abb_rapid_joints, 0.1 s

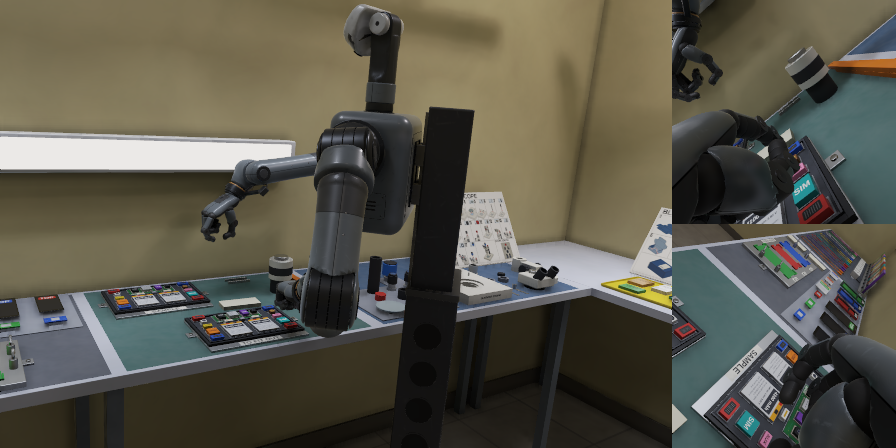R joints 26 75 -42 121 77 -45 -9, 515 -211 172, 0 0 -100, 59 81 0, 16, tips 17 24 107, 26 69 109, 6 44 74, -13 40 67. L joints -8 46 -77 118 -59 -30 75, 238 -44 49, 26 -29 -92, -62 68 -39, 0, tips 37 -78 95, 30 -112 120, 6 -40 66, -13 -37 60. Torso joints 699. Base. Camera -150 1271 588, 21 -96 -21, -97 -23 8
T_ROB_R: MoveAbsJ [25.9,75.5,-41.8,120.6,77.0,-45.3,-9.2], vmax, fine, tool0;
T_ROB_R: g_MoveTo 16.2;
T_ROB_R: Set_thumb [17.4,23.7,107.4];
T_ROB_R: Set_index [26.0,69.0,109.3];
T_ROB_R: Set_middle [5.6,43.8,74.4];
T_ROB_R: Set_ring [-13.1,40.0,66.7];
T_ROB_L: MoveAbsJ [-7.7,46.3,-77.2,118.2,-59.4,-29.9,74.6], vmax, fine, tool0;
T_ROB_L: g_MoveTo 0.0;
T_ROB_L: Set_thumb [37.1,-77.7,95.3];
T_ROB_L: Set_index [29.7,-111.9,119.7];
T_ROB_L: Set_middle [5.6,-39.8,66.3];
T_ROB_L: Set_ring [-13.0,-37.2,59.9];
Set_torso [699.5];
Set_base [0.0,0.0,0.0];

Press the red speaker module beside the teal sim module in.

T_ROB_R: g_MoveTo 16.6;
T_ROB_R: Set_thumb [17.5,23.4,107.4];
T_ROB_R: Set_index [26.6,69.0,109.2];
T_ROB_R: Set_middle [5.6,43.4,74.0];
T_ROB_R: Set_ring [-13.2,40.0,66.8];
T_ROB_L: Set_thumb [56.1,-92.7,85.3];
T_ROB_L: Set_index [31.7,-132.9,105.7];
T_ROB_L: Set_middle [5.6,-88.8,126.4];
T_ROB_L: Set_ring [-14.0,-60.2,111.9];
